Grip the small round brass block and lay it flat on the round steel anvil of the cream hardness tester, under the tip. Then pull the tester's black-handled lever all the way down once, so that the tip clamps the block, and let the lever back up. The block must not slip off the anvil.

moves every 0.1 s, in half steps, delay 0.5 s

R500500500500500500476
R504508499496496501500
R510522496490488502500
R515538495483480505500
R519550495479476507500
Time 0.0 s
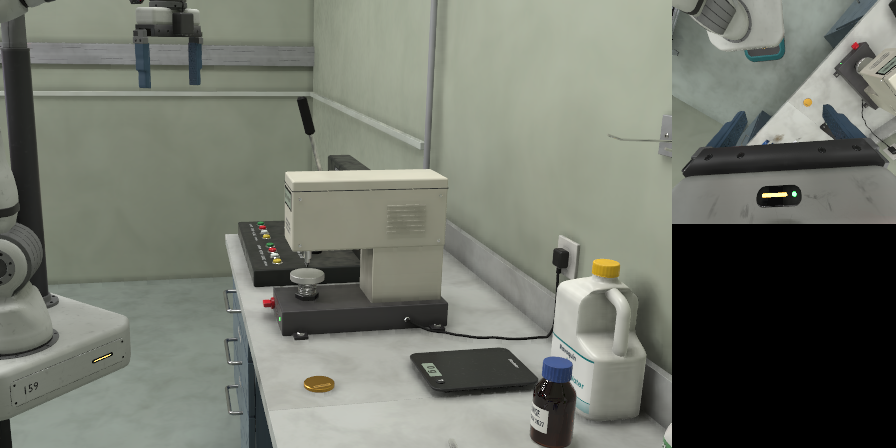C514 R428521588501600500555500583110e343498576

R522554497477472506500
R521554495475470506500
R521552495475470506500
R521550495475472508500
R523550494475472508500
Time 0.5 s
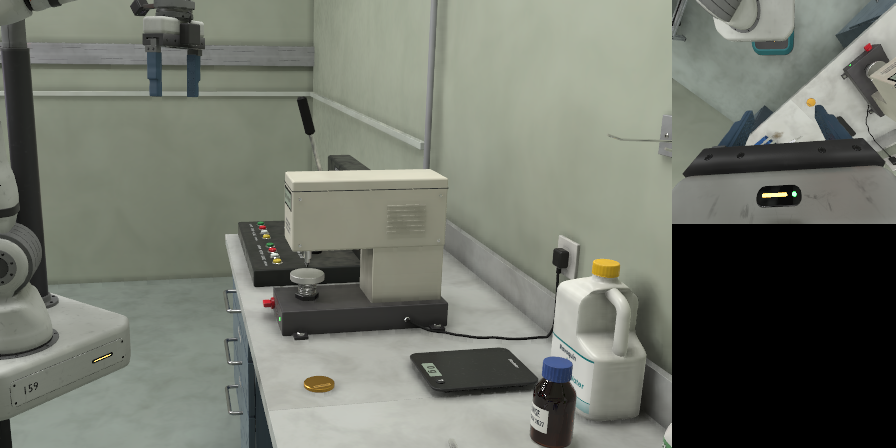C514 R430527588499600491547509588086e345498576

R523550494475470508500
R521548495477470508500
R522548497477470508500
R522548497477470508500
R524548496475470508500
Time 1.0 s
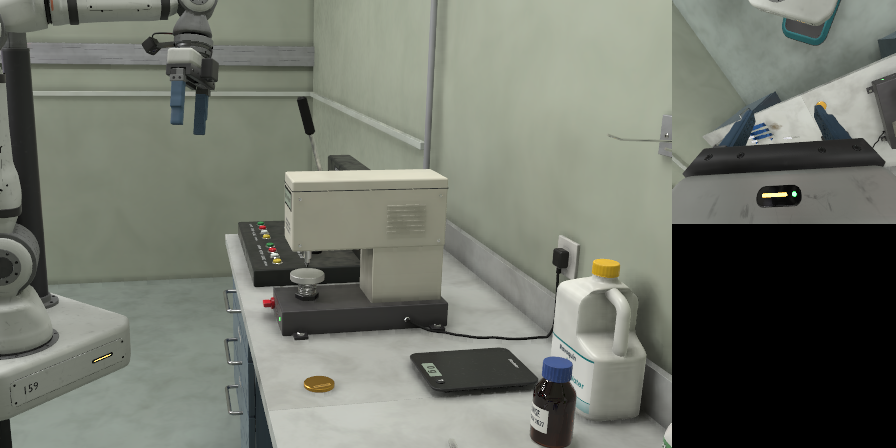C514 R436541586497595468521532592086e350498577

R523546494475470508500
R524546496477470508500
R522546497477472508500
R522546498477470510500
R524546498477470510500
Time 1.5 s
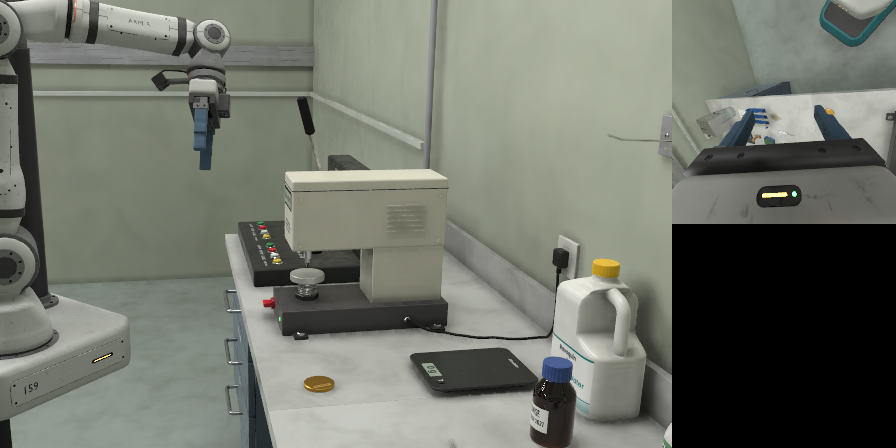C514 R442554585502585447492553585086e356498579

R524546498477470510500
R524546498477470510500
R524546498477470510500
R524546498477470510500
R524546500477470510500
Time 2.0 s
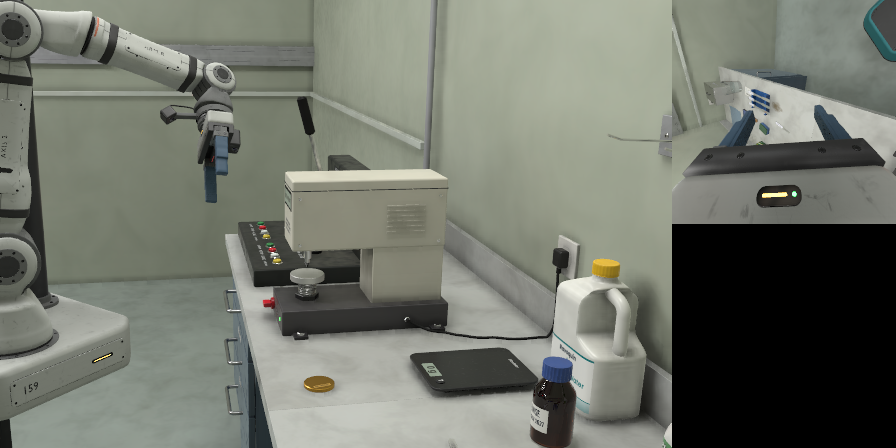C514 R449567584512572432466568565086e362499582

R524546500478470512500
R522546500478470512500
R522546500478470512500
R524546500480470511500
R525548502480470513500
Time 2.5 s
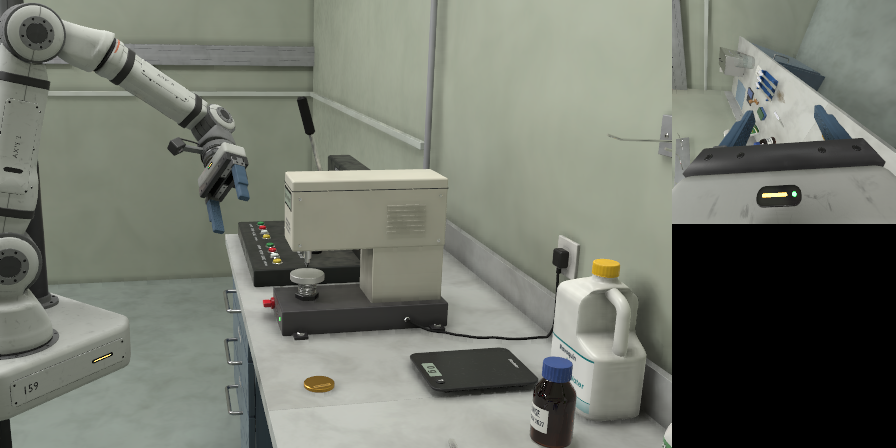C514 R455579584527558423445575537086e369500587

R523548502480470513500
R523546502480468513500
R523546502480468515500
R523548502480470515500
R523550502480470515500
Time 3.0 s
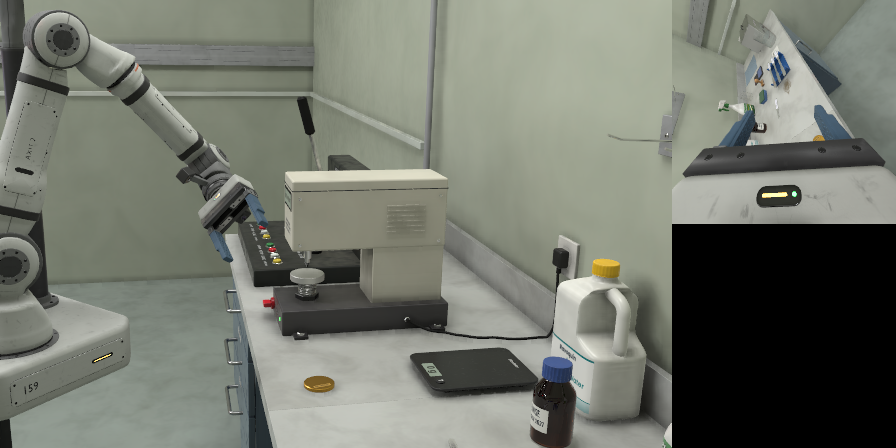C514 R462592584542545422431572505086e378502593

R523548504482470515500
R523548502482470515500
R523550504482470515500
R521552505482468517500
R521550505482468517500
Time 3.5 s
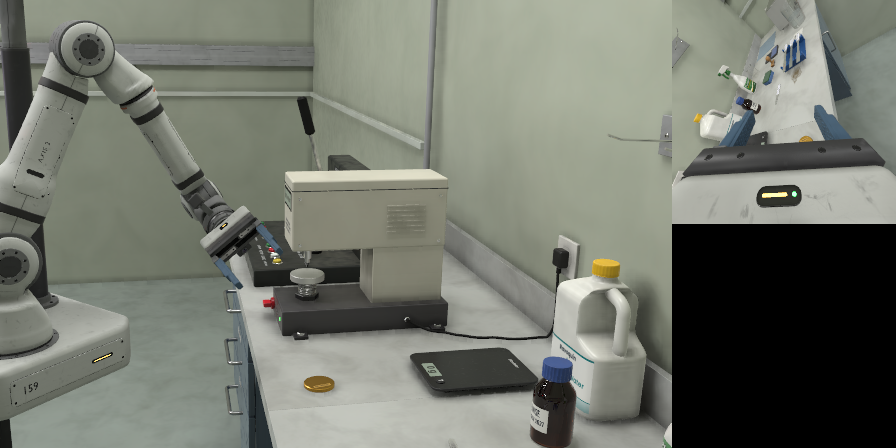C514 R468605585558538428425560471086e387506599

R521550503482468517500
R523552504482470515500
R521554505482470515500
R521554505482468517500
R521554503484468517500
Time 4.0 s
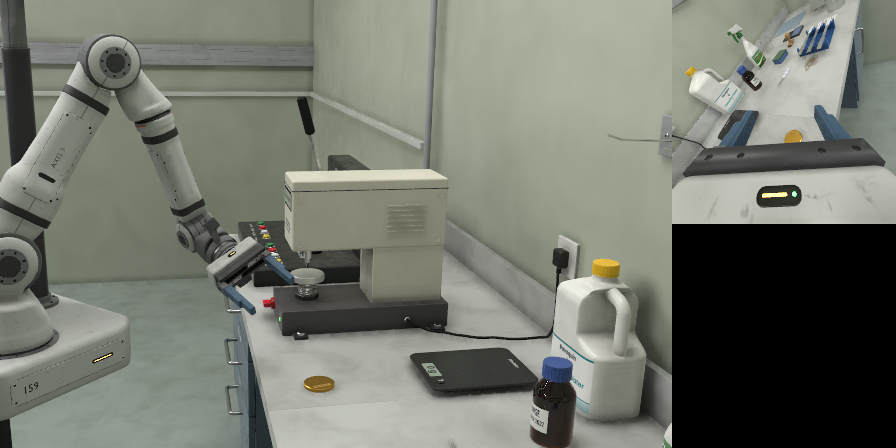C514 R474618586571536440430542442086e397512603

R519556503486468514500
R517558505484466515500
R517554503486468514500
R515552504488470514500
R511544502490474512500
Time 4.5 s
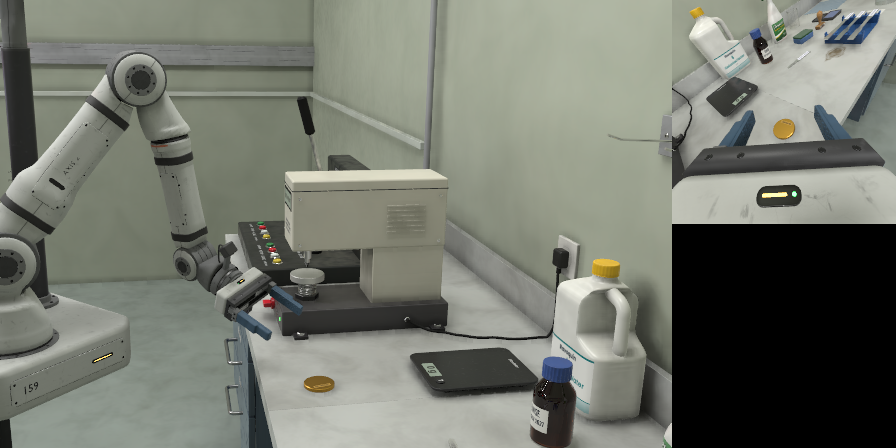C514 R480632587581539456446520419086e409519603

R507532503493480507500
R502518502497488505500
R500508500
hold
hold
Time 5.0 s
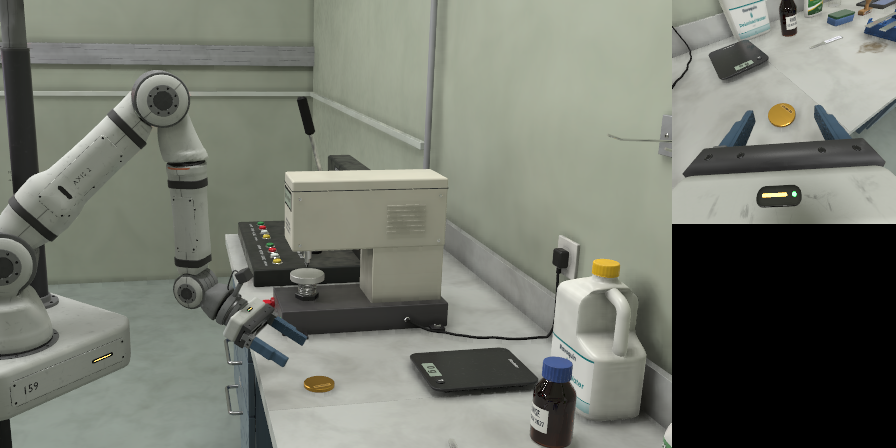C514 R484647588585545474470503405086e421528600

R504500499500500500496
R524508496
R543518493
R551528492
R547532492500500500490
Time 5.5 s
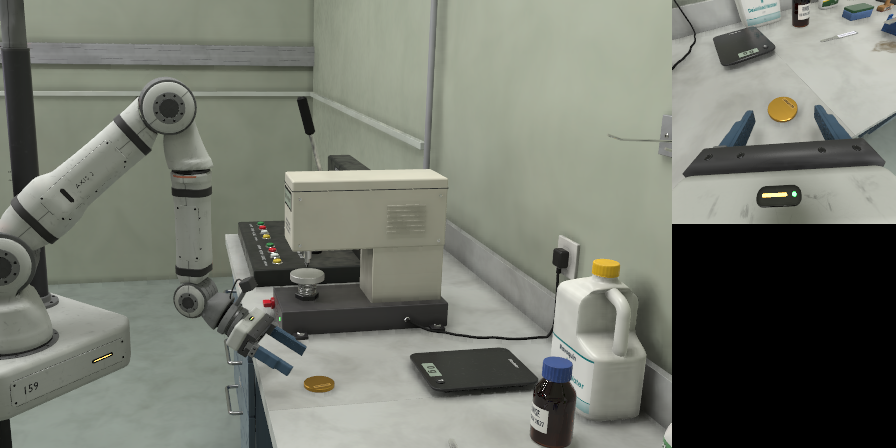C514 R485651588586547479477500403086e424531598

R536528494
R522524497
R510520498
R504514499
hold
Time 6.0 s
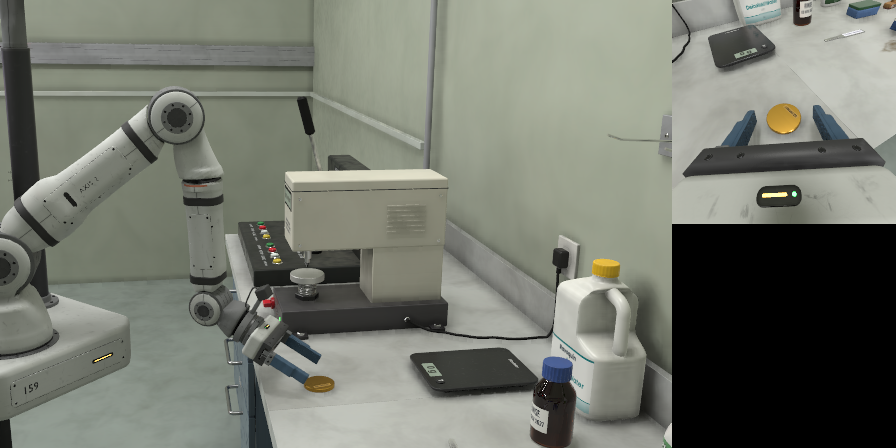C514 R494655587586547479477500403078e428535596

R500502500
R500500500500500500460
R500500500500500500460
R500500500500500500460
R500500500500500500460
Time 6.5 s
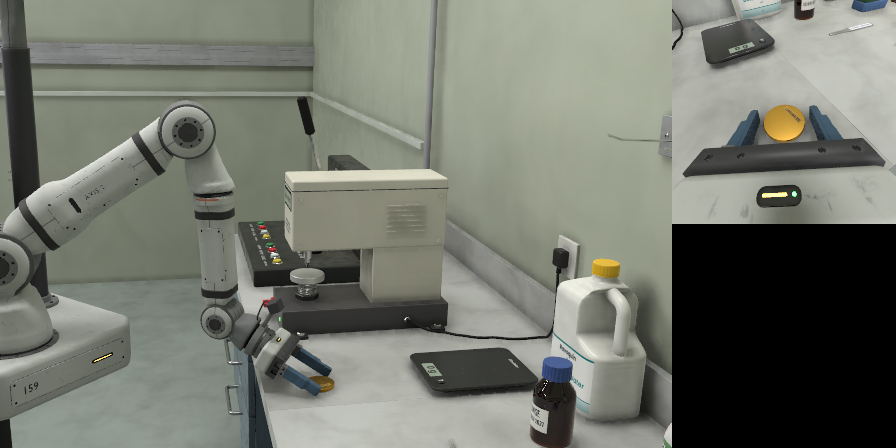C514 R498660586586547479477500403072e433541595

R500500500500500500490
R500500500500500500490
R500500500500500500490
hold
hold
hold
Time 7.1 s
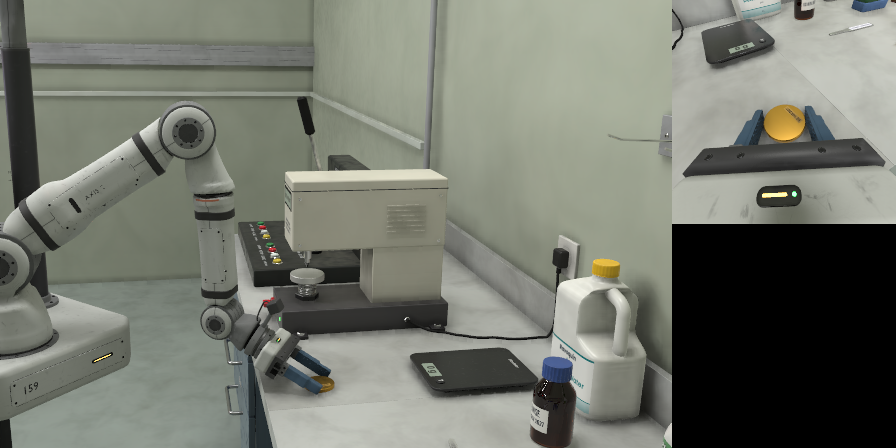C514 R498660586586547479477500403058e434541595

hold
R499476504
R496450511
R489428530500496500500
R480422550500492500500
R476426567500490500500
R472436579500488500500
R470448588500486498500
R466456593500484498500
R467464594500482500500
R465470597500482500500
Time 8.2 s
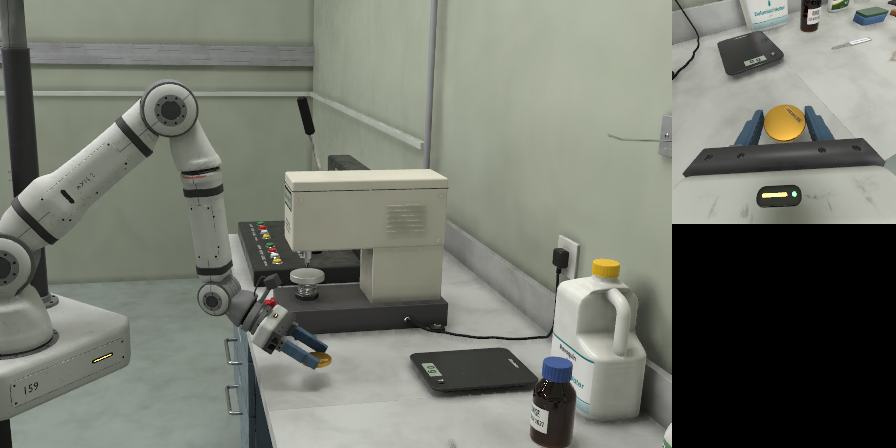C514 R496648592586547482479500402058e424530597

R465476599500482500500
R466478601500482500500
R466480601500482500500
R463484599502482500500
R463488599502482500500
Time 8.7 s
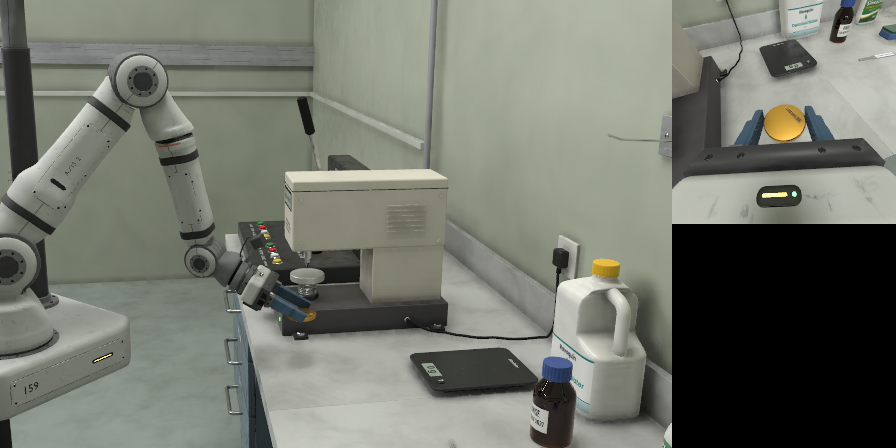C514 R488634615588547493492500400058e408519605

R463492599500484500500
R466494593500488500500
R469498584500490500500
R478498564500492500500
R485500543
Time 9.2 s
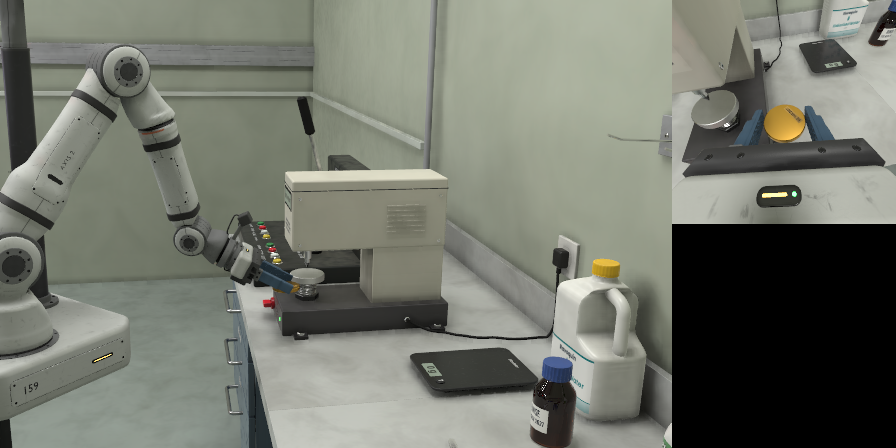C514 R478629642588547507508500400058e398516614

R491500522
hold
hold
hold
hold
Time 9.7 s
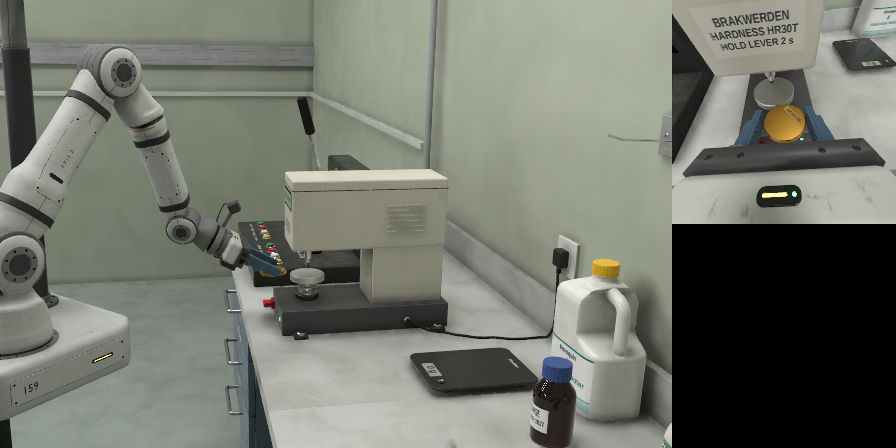C514 R470628665587547517519500402058e391518623

R519502503
R538504508
R548506510
R548504509
R542502507
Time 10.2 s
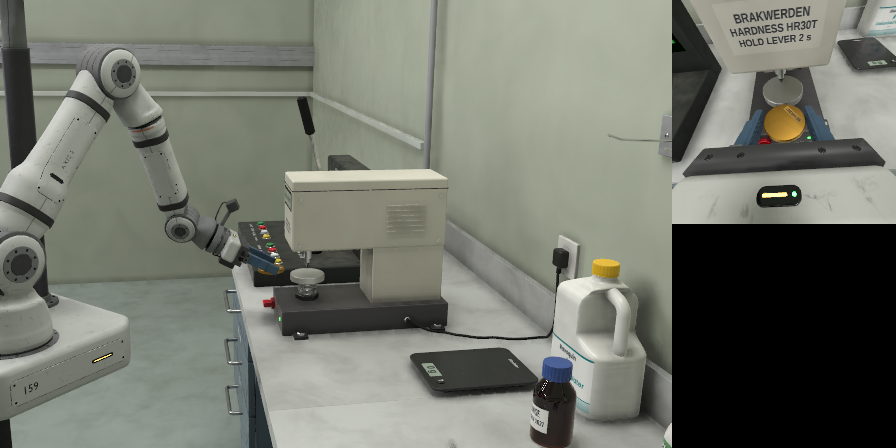C514 R469628667587547517520500402058e391518624

R540502508
R534502509
R530500507
R525498504
R521498503
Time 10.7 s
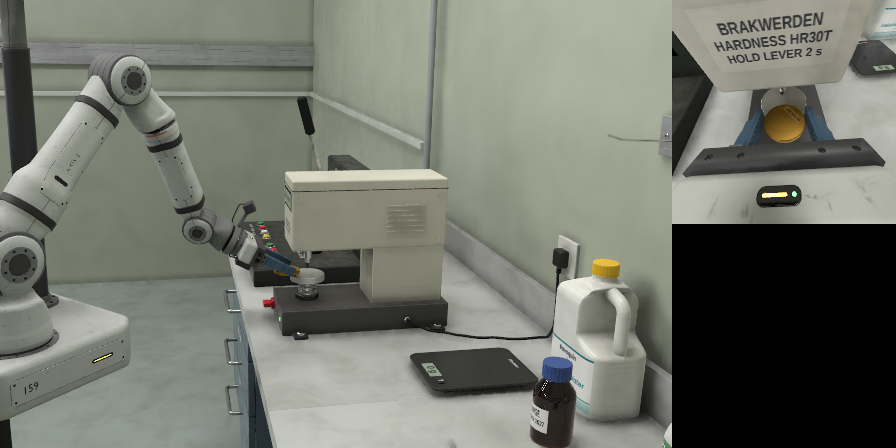C514 R479629669587547517519500402058e396521625

R517500503
R511502502
R506502501
R504502499
R502502500
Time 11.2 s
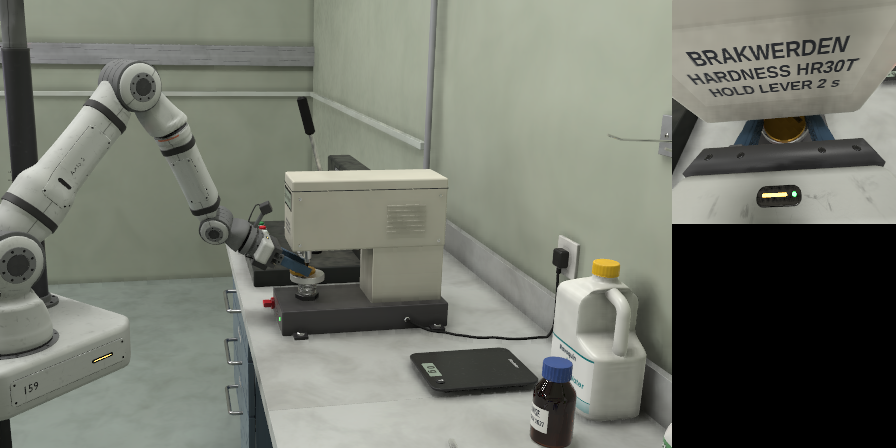C514 R487630671587547517519500402058e400524626

hold
hold
R500502500500500500518
R500500500
hold
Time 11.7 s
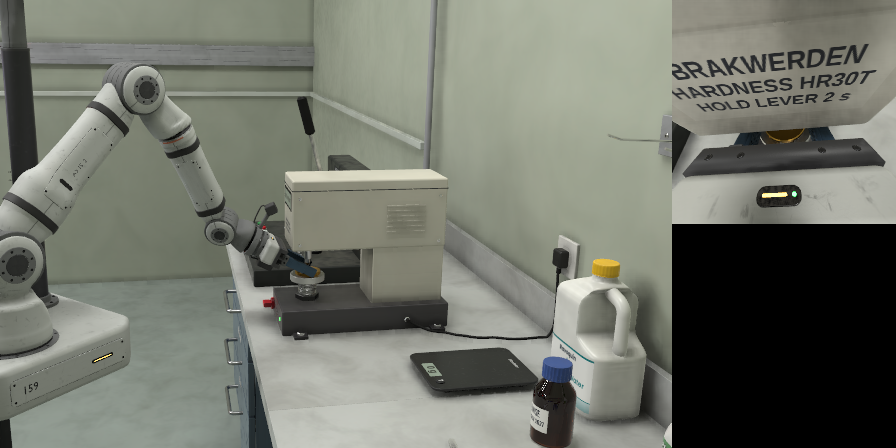C514 R490630672587547517519500402058e402526626

R496498499
R483494497
R467488493
R450480490
R440474489
R435460496500504502500
R434446505501506506500
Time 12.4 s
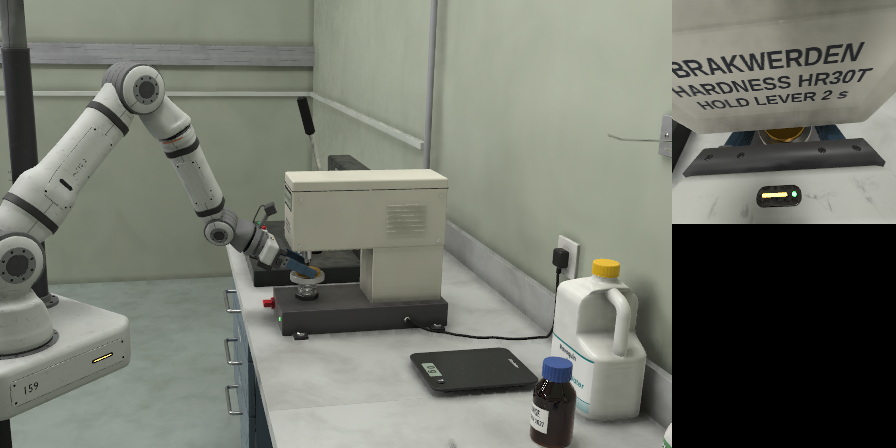C514 R489630671587547517520500402076e402525626

R444432517501510508500
R455424525503512508484
R467422534503514508500
R475424536501514508500
R480422538502516510500
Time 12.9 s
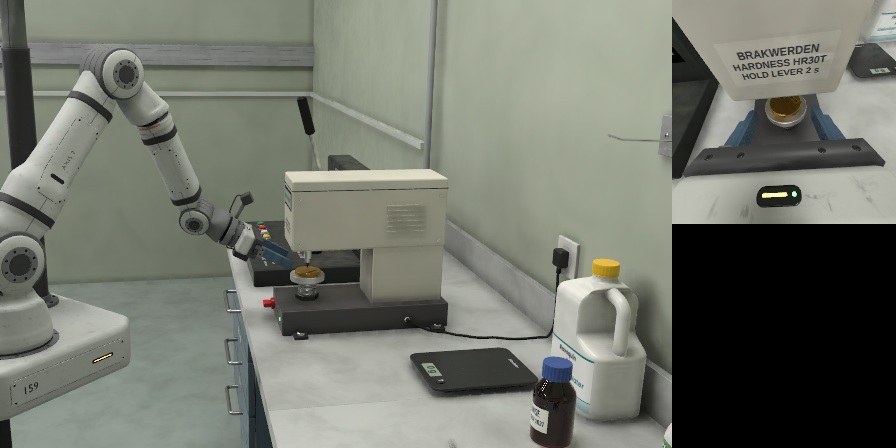C514 R475623670587547516518500402076e393518623

R482420539504518510500
R480416542504518512500
R481414544504518512500
R487412543504518512500
R494410539504520512500
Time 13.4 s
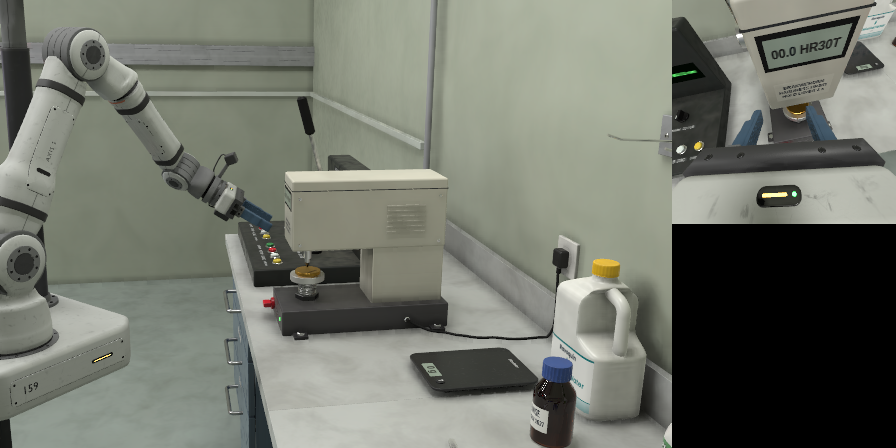C514 R464603677584553507507503400060e378509616

R504410538504520512500
R516410534502518510500
R530410525502516510500
R542414520504514510500
R551424512503512508500
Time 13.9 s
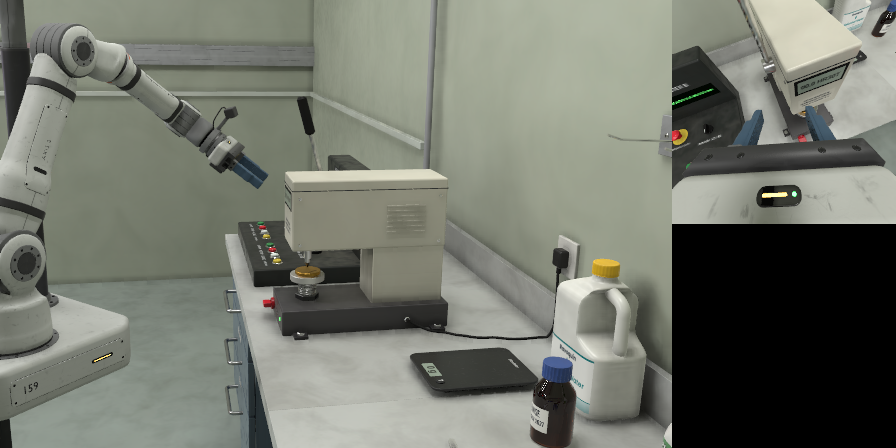C514 R460580688579562496489507401060e373508615

R554436506503510504500
R547454501500508502500
R534468499
R518484499500502500500
hold
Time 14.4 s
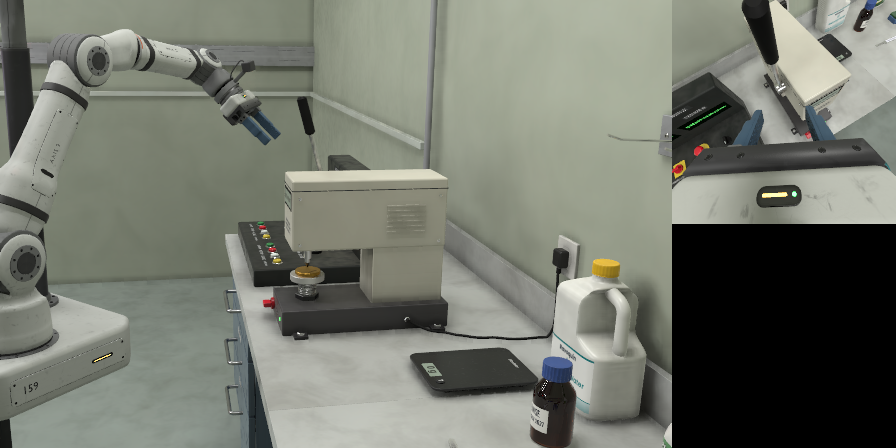C514 R466556696571569486473508404060e378512623

hold
R521498493500500498490
R542498485500500498476
R554498481
R550496484
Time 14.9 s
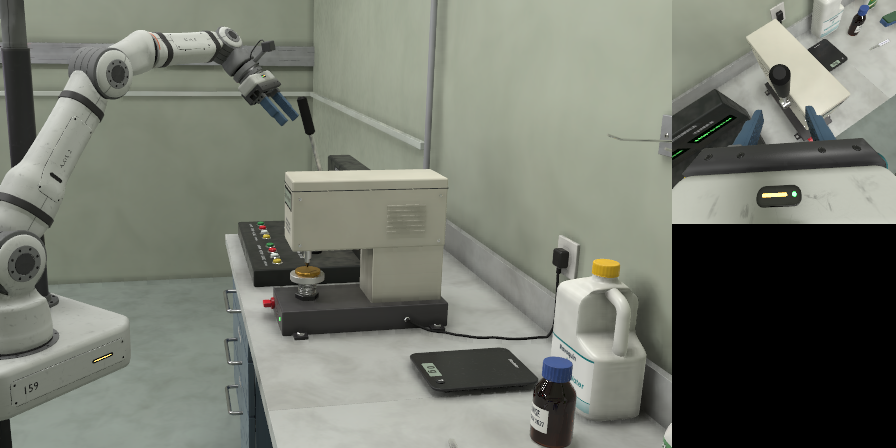C514 R475547696568571483468507405060e385519629

R538496486
R529498489
R517498493
hold
hold
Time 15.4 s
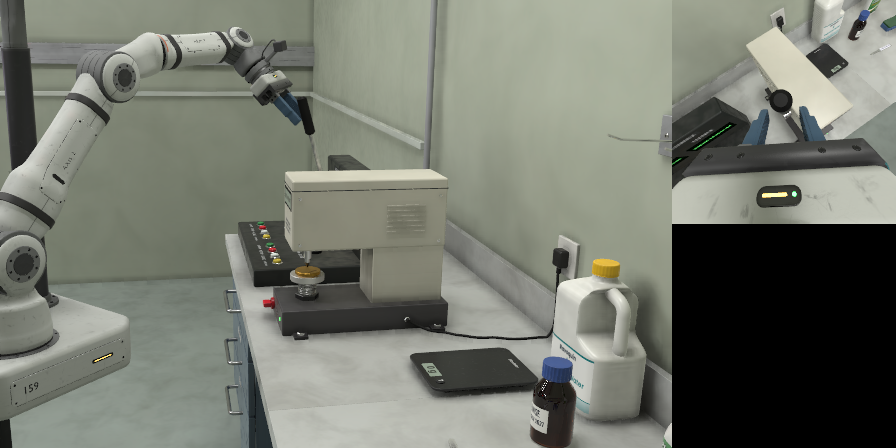C514 R484547693569571483468507405039e389520629

R498500500500500500464
hold
hold
hold
hold
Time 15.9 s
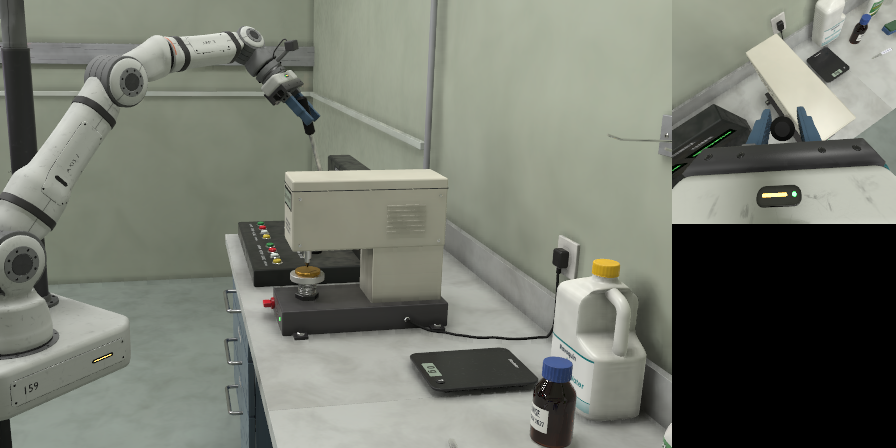C514 R489546691569570483468507405036e393522629

hold
hold
hold
R489502498501500494500
R475506494504500485500
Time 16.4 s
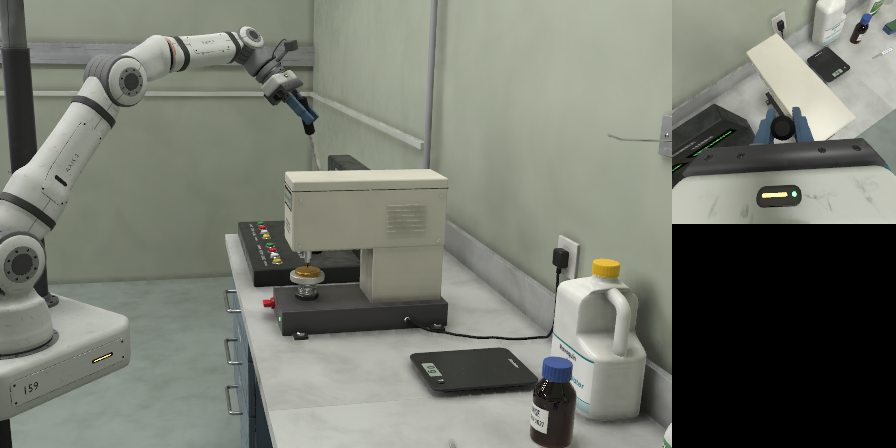C514 R489546691569570483469508405024e393522629

R460512490506502475500
R452516490507502468500
R445522489507500467500
R443528487508500464500
R445534487508500462500
R447538488508502462500
R451540488508502464500
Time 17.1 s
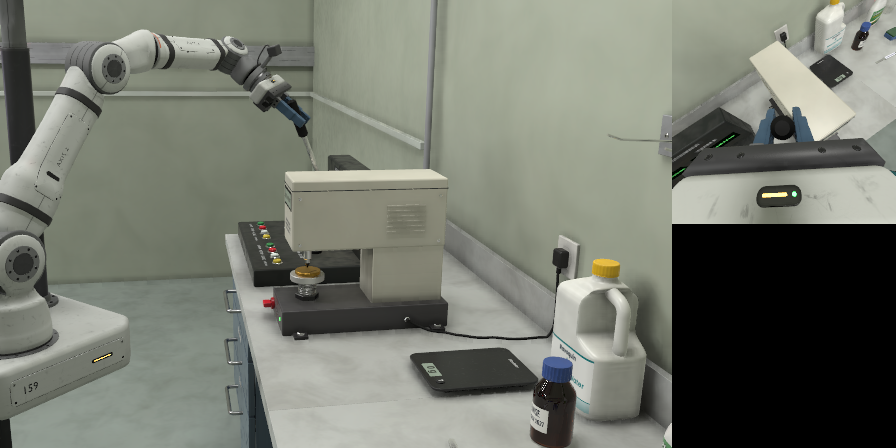C514 R483548690578560484470515406024e386516624

R456544489508500464500
R460548488508500464500
R462552490508500462500
R464558490510500462500
R468560491510498464500
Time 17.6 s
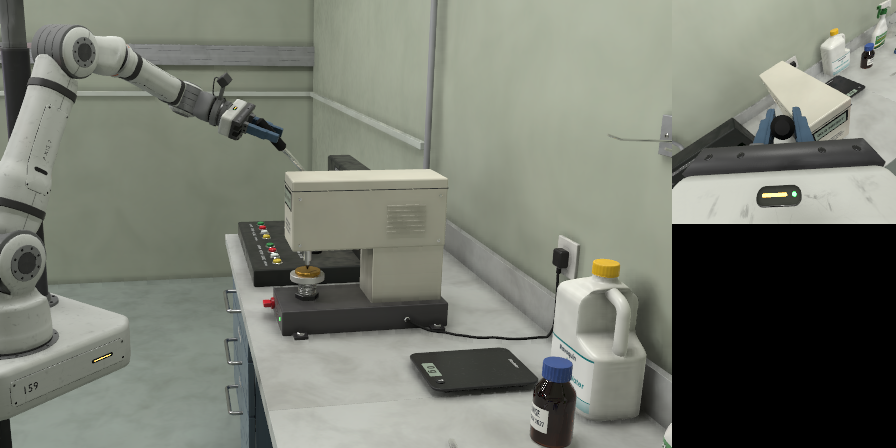C514 R468556687595530488478531407024e373508617

R474556492509498468500
R481552493508498472500
R487544494506498477500
R491540495505498481500
R493534497504498485500
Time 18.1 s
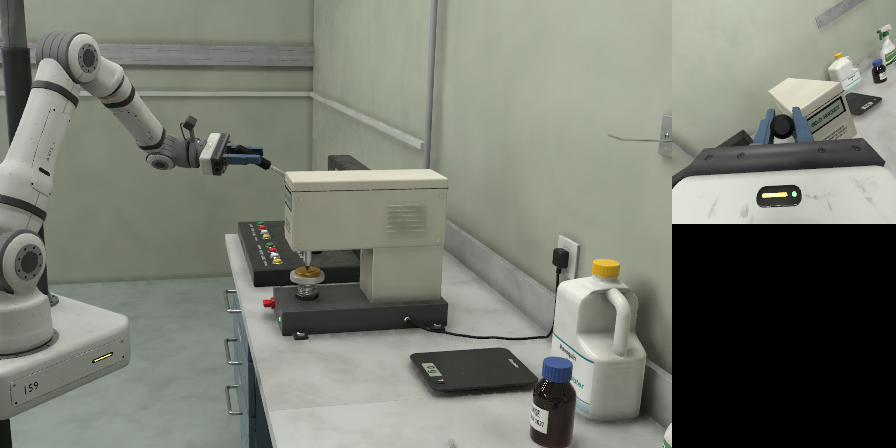C514 R458568685599497488491542410024e372511624

R495530497502498488500
R497526496502498489500
R499524496503498491500
R500522498503498491500
R502520498503498491500
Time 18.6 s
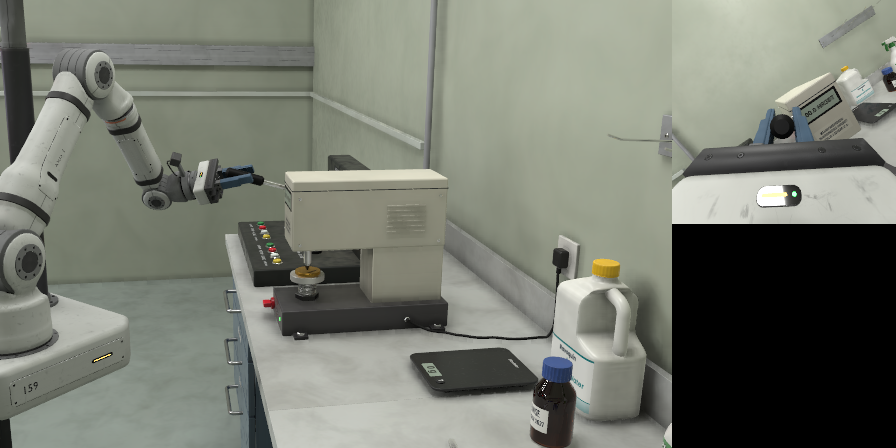C514 R454577685596476488501548412024e375520636

R502518498
hold
hold
hold
hold
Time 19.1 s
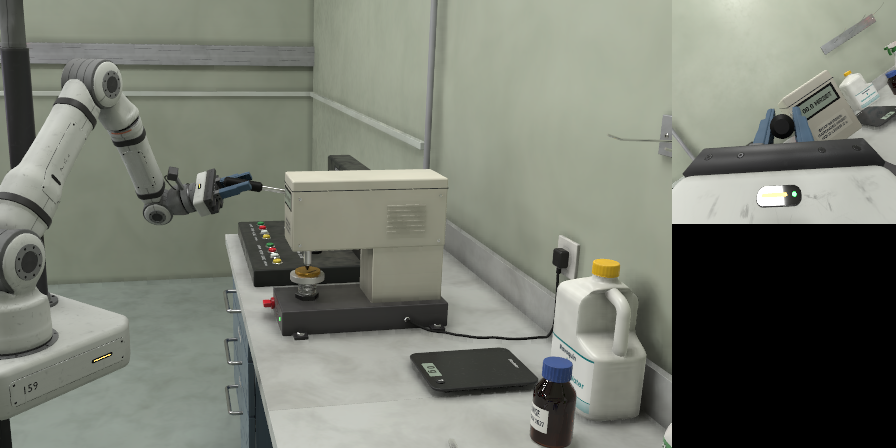C514 R453581684594468487504549413024e378525641

hold
hold
hold
hold
hold
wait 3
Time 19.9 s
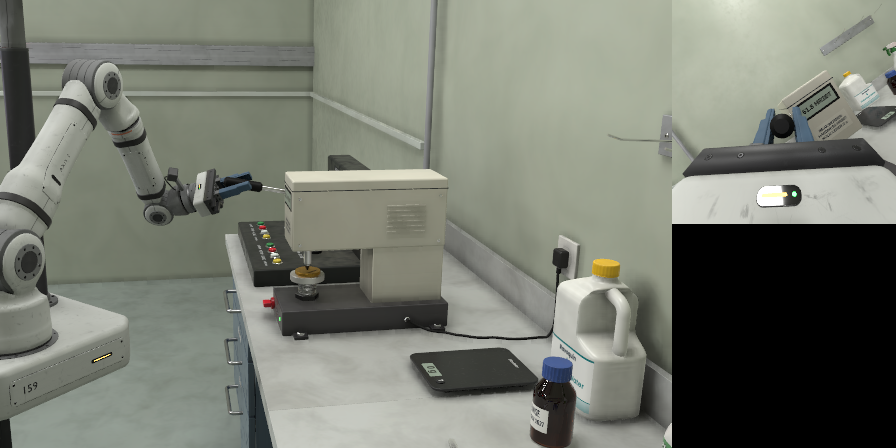C514 R453581684594468486504550413024e378525642

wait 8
R504506499497496505500
R508492499496496515500
R514472500496498525500
R520458501495498533500
R527452502494498537500
R529452503494498537500
R533454505494498537500
R535456504494498537500
R539460506494498537500
R541462506494500537500
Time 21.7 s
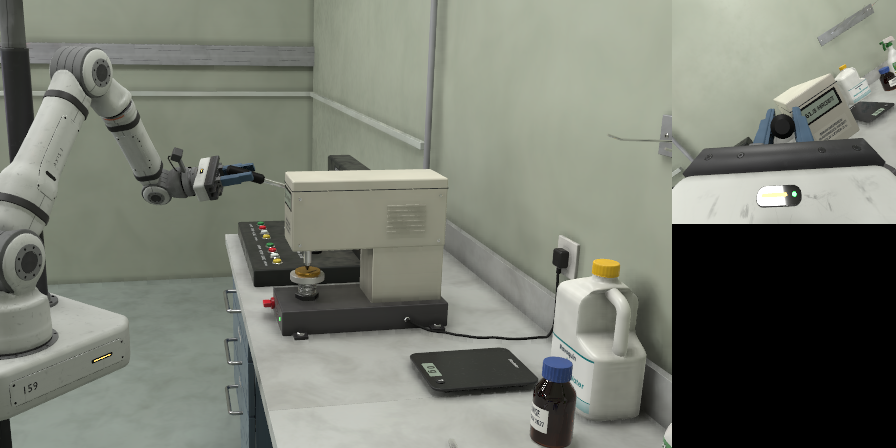C514 R455574685598484487496546411024e374517632

R544464507494500537500
R550464508494500537500
R554466510492500538500
R556468509492500538500
R556474509494502535500
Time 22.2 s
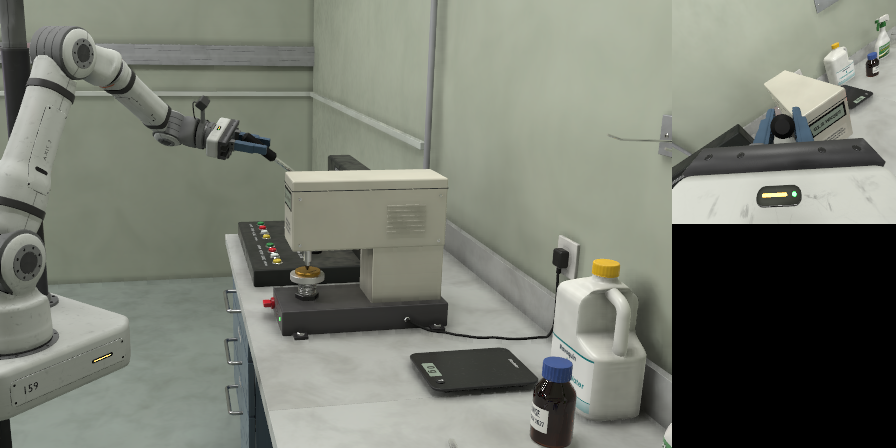C514 R464560687598518488482535408024e372509618

R550478508495502529500
R541486506496500523500
R533490505495500519500
R525494504496500513500
R518496501497500509500
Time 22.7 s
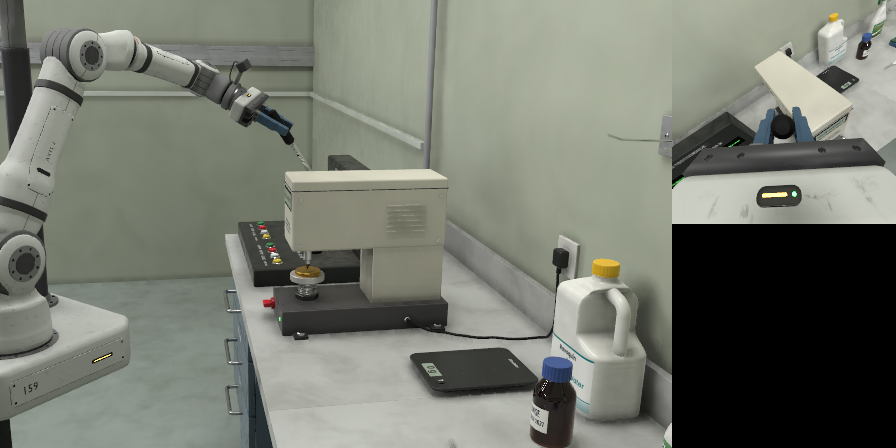C514 R476551689585550486473521406024e378510619

R514498502499500506500
R512498500499500504500
R510498500499500504500
R508498501
hold
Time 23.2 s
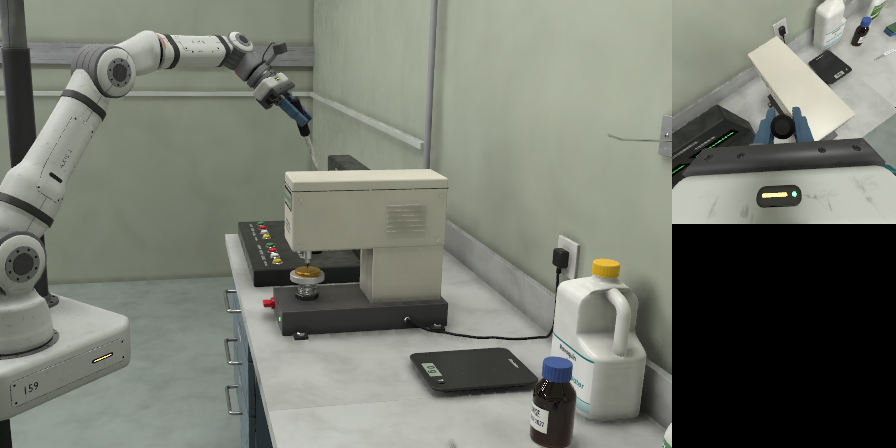C514 R486547691572567484469511406024e388518626

hold
hold
R502500500500502498512
hold
hold
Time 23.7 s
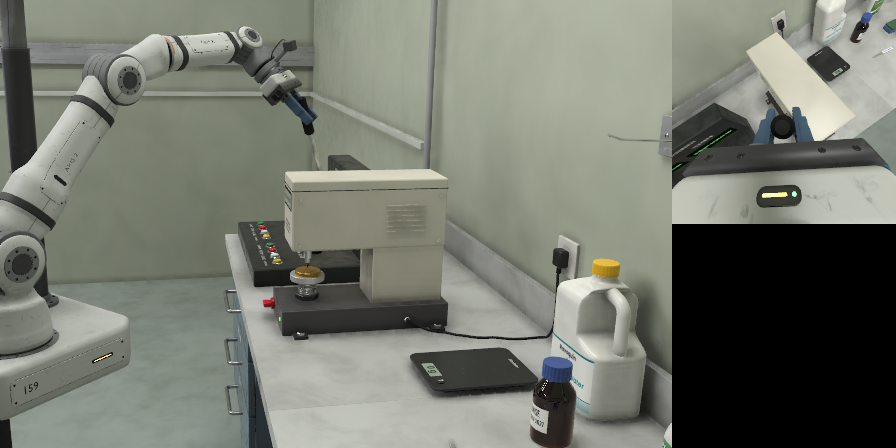C514 R488546691569571483469508405024e392522629

R502500500500500498500
R500500500
hold
R488500502500500500524
R467500509
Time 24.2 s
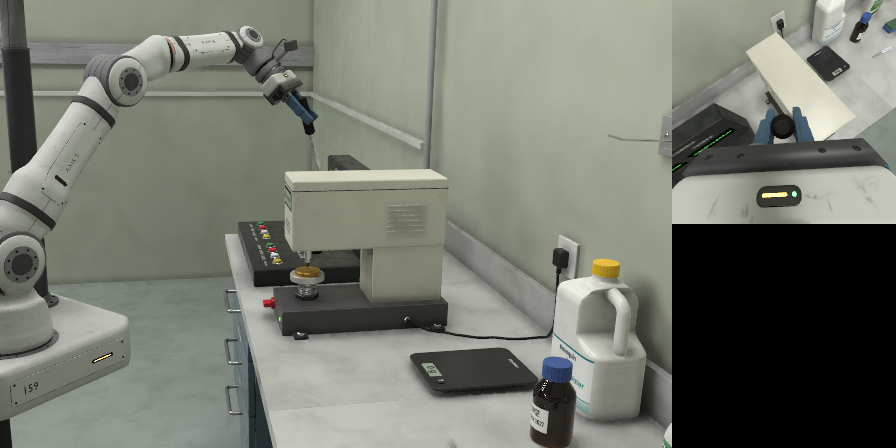C514 R489546691569571483468508406029e393522629

R444496517
R425492524
R417490527500500500520
R415482528
R417478525
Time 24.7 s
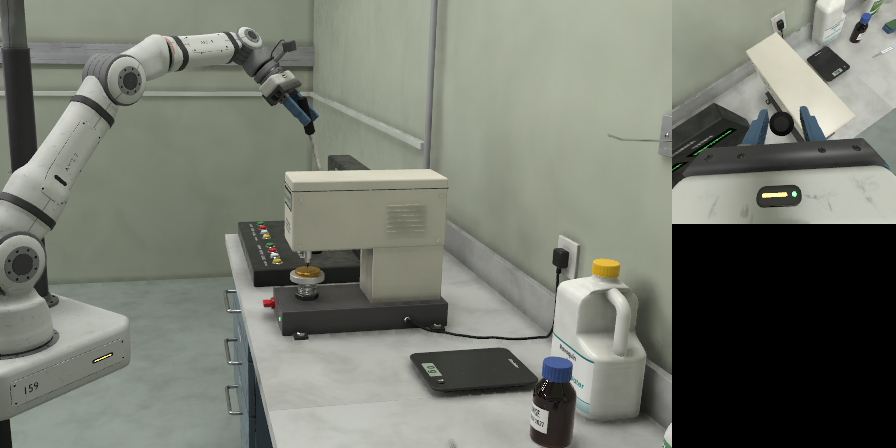C514 R487547692569570483468508405049e392522629

R423474523
R436476520
R454482516
R471490509
hold
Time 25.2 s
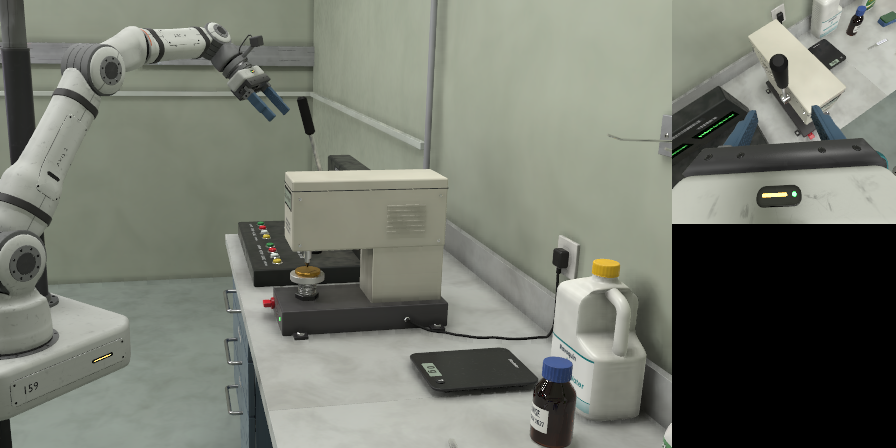C514 R467544698569570483469508405080e382517628

hold
hold
hold
hold
hold
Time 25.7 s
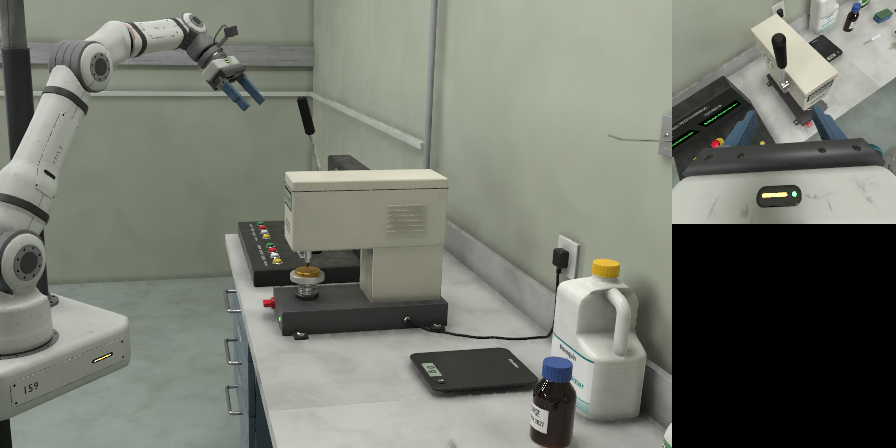C514 R454539702569570483469508405080e376516629

hold
hold
hold
hold
hold
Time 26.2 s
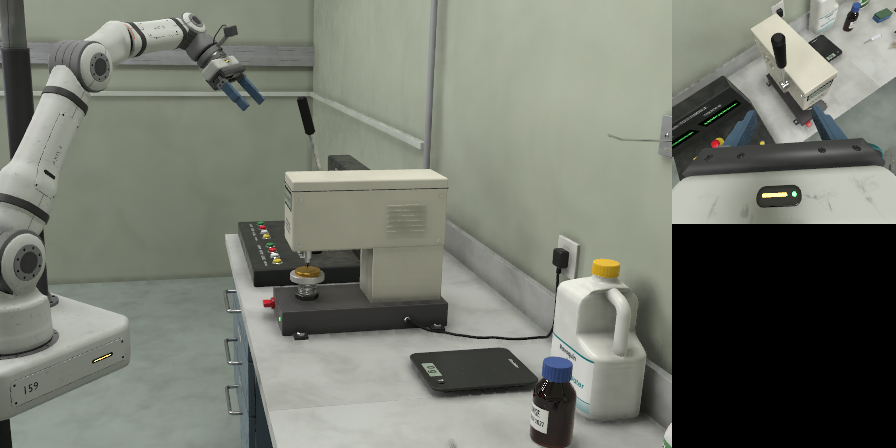C514 R454539702569570483468508405080e376516629

hold
hold
hold
hold
hold
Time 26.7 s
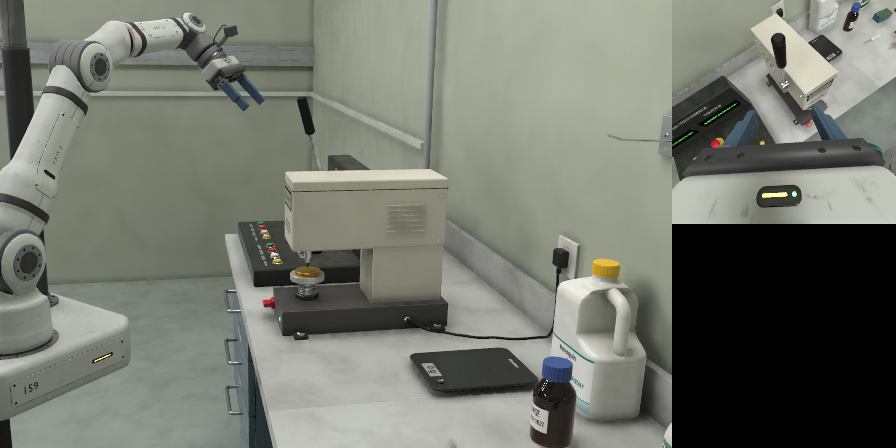C514 R454539702569570483468508405080e376516629

done
